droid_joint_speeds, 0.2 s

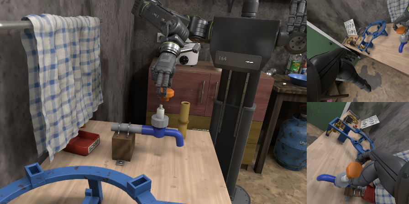R joints 113 38 -118 103 70 -54 67, 579 -130 1098, 0 0 -100, 99 13 0, 47, tips 12 8 105, 21 68 105, 5 68 105, -8 35 47, -19 35 43. L joints -10 135 46 125 109 -66 64, 411 167 1307, 0 0 -100, -100 0 0, 81, tips 13 10 103, 18 -89 104, 3 -89 105, -11 -90 102, -24 -88 86. Torso joints 801. Base. Camera 1178 146 1315, -82 -43 -36, -49 87 6

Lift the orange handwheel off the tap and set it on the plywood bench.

[-0.30, -0.53, -0.02, -0.34, -0.25, -0.02, 0.52, 0.60, -0.001, -0.018, 0.010, 0.000, 0.012, 0.006, 0.002, 0.006, 0.001, 0.000, 0.000, 0.000, 0.000, 0.000, 0.000, -0.01, 0.01, 0.00, 0.00, 0.00, 0.01, 0.00, 0.00, 0.000, 0.000, 0.000, 0.000, 0.000, 0.000, 0.000, 0.000, 0.000, 0.000, 0.000, 0.000, 0.000, 0.000, 0.000, 0.001, 0.000, 0.000, 0.00]
